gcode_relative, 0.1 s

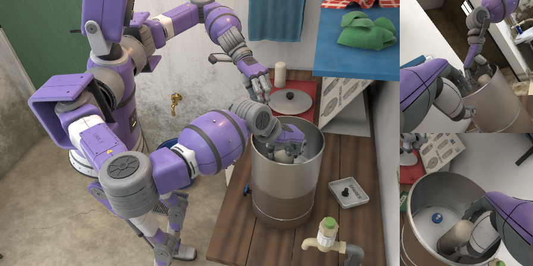R 531 -104 278, 0 0 -100, 78 62 0, 46, tips 16 17 124, 24 77 125, 6 79 125, -10 40 65. L 449 58 335, 31 -41 -86, -53 68 -51, 29, tips 15 -25 124, 24 -69 125, 6 -69 125, -10 -40 66. Base. Camera 538 -721 921, -26 70 -66, 96 25 -12

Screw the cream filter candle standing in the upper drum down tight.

T1 G91 G1 X0.0 Y0.0 Z0.0 A0.0 B0.0 C-10.1 S15.5
T1 M100 (thumb) -1.1 -10.3 1.9
T1 M100 (index) 0.6 4.6 0.5
T1 M100 (middle) 0.1 3.3 1.0
T1 M100 (ring) 0.0 0.0 1.0
T2 G91 G1 X0.0 Y0.0 Z0.0 A0.0 B0.0 C0.0 S29.0
